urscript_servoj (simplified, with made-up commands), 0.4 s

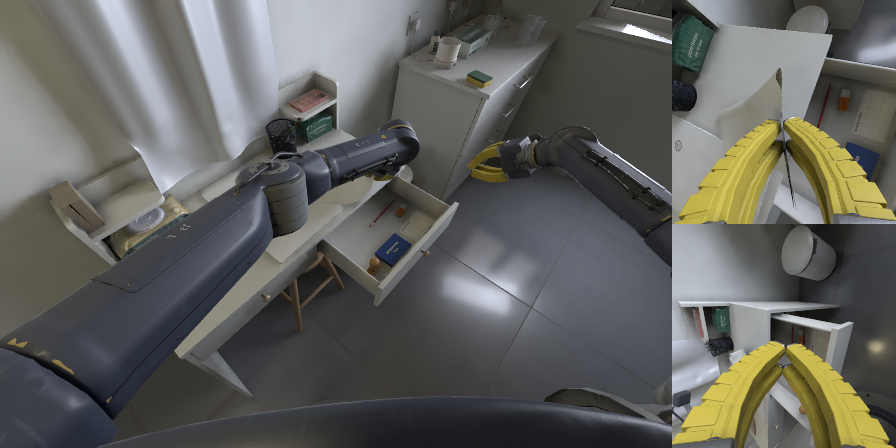R joints 41 57 -42 76 106 -56 -113, 707 -474 261, 57 42 -70, -57 -42 -71, 0. L joints 70 -20 -90 34 63 -77 61, 760 -191 221, 53 5 -84, -37 -89 -28, 1. Camera 94 -7 844, 61 -6 -79, -10 -99 0
right: servoj([0.7093, 0.9925, -0.7399, 1.3272, 1.8551, -0.9852, -1.9682])
right: rq_move(255)
left: servoj([1.2163, -0.3454, -1.5657, 0.6014, 1.1075, -1.3353, 1.0591])
left: rq_move(253)

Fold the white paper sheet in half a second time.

right: servoj([0.7089, 0.9926, -0.7394, 1.3266, 1.8562, -0.9853, -1.9694])
left: servoj([1.2773, -0.3347, -1.4023, 0.5390, 1.1988, -1.3428, 1.2762])
